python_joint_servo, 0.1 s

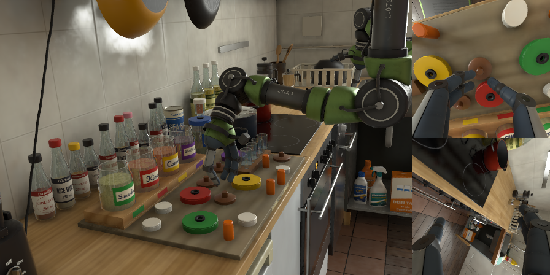R joints 37 -21 141 0 -111 -1, 352 -423 229, 61 -44 -65, 53 -38 76, 126, tips 0 -75 146, 12 74 147, -12 74 147. L joints 4 -7 107 -39 -89 -105, 424 315 72, 0 0 -100, 15 99 0, 21, tips 0 20 145, 12 -18 147, -12 -18 147. Torso joints 816. Base. Camera -113 1100 460, 57 -77 -28, -81 -58 -6
right.servo_j([0.651, -0.371, 2.467, 0.004, -1.933, -0.024])
right.gripper.move(0.126)
right.move_thumb(0.000, -0.075, 0.146)
right.move_index(0.012, 0.074, 0.147)
right.move_middle(-0.012, 0.074, 0.147)
left.servo_j([0.070, -0.130, 1.866, -0.681, -1.557, -1.841])
left.gripper.move(0.021)
left.move_thumb(0.000, 0.020, 0.145)
left.move_index(0.012, -0.018, 0.147)
left.move_middle(-0.012, -0.018, 0.147)
torso.move(0.816)
base.move(0.000, 0.000, 0.000)

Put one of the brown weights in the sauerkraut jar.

left.servo_j([0.071, -0.136, 1.830, -0.681, -1.522, -1.819])
left.move_index(0.012, -0.019, 0.147)
left.move_middle(-0.012, -0.019, 0.147)
